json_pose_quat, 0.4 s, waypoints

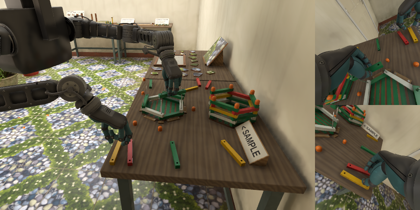R 600 -274 866, 0 -1 -100, 96 29 0, 28, tips 15 25 124, 23 68 126, 6 68 125, -10 40 66. L 690 11 935, 0 0 -100, -71 70 0, 11, tips 15 -33 125, 25 -58 126, 7 -60 125, -10 -43 56. Base. Camera 916 -703 1280, -32 82 -48, 93 36 -1
{"right": {"position": [0.600, -0.274, 0.866], "rotation": [0.002, 0.598, 0.802, -0.001], "gripper": 0.028, "thumb": [0.015, 0.025, 0.124], "index": [0.023, 0.068, 0.126], "middle": [0.006, 0.068, 0.125], "ring": [-0.010, 0.040, 0.066]}, "left": {"position": [0.690, 0.011, 0.935], "rotation": [0.000, -0.386, 0.923, 0.000], "gripper": 0.011, "thumb": [0.015, -0.033, 0.125], "index": [0.025, -0.058, 0.126], "middle": [0.007, -0.060, 0.125], "ring": [-0.010, -0.043, 0.056]}, "base": [0.000, 0.000, 0.000]}

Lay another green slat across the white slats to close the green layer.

{"right": {"position": [0.587, -0.276, 0.821], "rotation": [0.002, 0.598, 0.802, -0.002], "gripper": 0.029, "index": [0.024, 0.068, 0.126], "middle": [0.006, 0.068, 0.126], "ring": [-0.010, 0.040, 0.065]}, "left": {"position": [0.689, 0.011, 0.920], "rotation": [-0.015, -0.412, 0.911, -0.015], "gripper": 0.000, "thumb": [0.017, -0.051, 0.119], "index": [0.022, -0.047, 0.122], "middle": [0.006, -0.052, 0.121], "ring": [-0.010, -0.043, 0.055]}}
